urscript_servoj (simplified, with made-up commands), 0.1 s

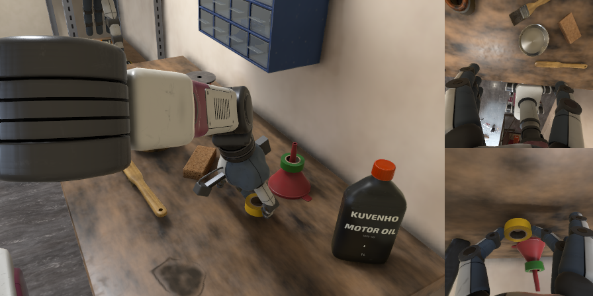R joints 118 40 56 86 87 47 133, 719 -268 38, 34 5 -94, -10 100 2, 42, tips 0 -32 145, 23 88 140, 0 27 146, -23 88 140. L joints 151 24 52 94 -51 -75 141, 583 133 267, 0 0 -100, 0 -100 0, 126, tips 0 76 145, 23 -74 147, 0 -74 147, -23 -74 147. Torso joints 125. Camera 376 -718 522, 43 72 -54, 87 -50 2
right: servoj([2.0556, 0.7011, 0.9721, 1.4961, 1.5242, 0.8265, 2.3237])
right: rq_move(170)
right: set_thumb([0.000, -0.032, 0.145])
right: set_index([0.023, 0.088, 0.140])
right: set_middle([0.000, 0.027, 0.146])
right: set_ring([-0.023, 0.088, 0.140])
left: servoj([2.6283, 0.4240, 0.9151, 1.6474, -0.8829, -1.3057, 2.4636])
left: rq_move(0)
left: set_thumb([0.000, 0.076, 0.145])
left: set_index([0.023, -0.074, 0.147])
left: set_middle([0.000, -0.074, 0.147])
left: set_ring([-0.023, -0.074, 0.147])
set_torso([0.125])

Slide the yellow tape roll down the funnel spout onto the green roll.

right: servoj([2.0981, 0.7073, 1.0029, 1.4461, 1.6071, 0.8870, 2.2261])
right: rq_move(201)
right: set_thumb([0.000, -0.015, 0.140])
right: set_index([0.023, 0.085, 0.142])
right: set_middle([0.000, 0.002, 0.138])
right: set_ring([-0.023, 0.085, 0.142])
left: servoj([2.6273, 0.4243, 0.9146, 1.6478, -0.8832, -1.3049, 2.4634])
